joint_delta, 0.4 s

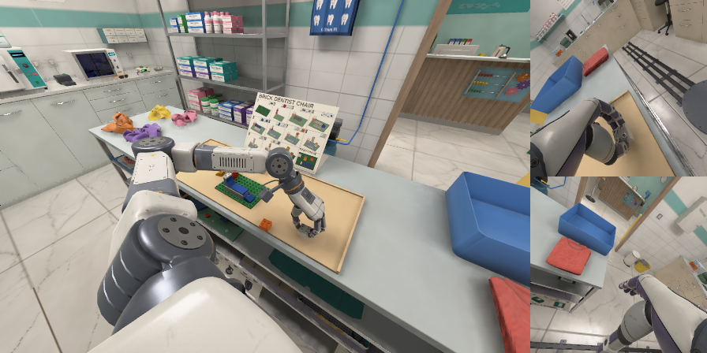R joints -50 79 98 115 94 -100 15, 351 -486 307, 0 0 -100, 100 0 0, 96, tips 15 -12 123, 21 106 124, 4 106 125, -13 107 122, -28 104 102. L joints 47 81 -53 126 100 -57 -32, 397 247 53, 0 0 -100, -34 94 0, 25, tips 15 -27 124, 24 -67 125, 6 -67 125, -10 -40 61, -21 -40 55. Torso joints 655. Base. Head 52 39. Camera 103 67 518, 48 61 -63, 78 -62 0

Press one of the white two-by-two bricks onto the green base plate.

L522516525495543467490485t504466486i497519494m500516494r500499497l500500498 B500500500
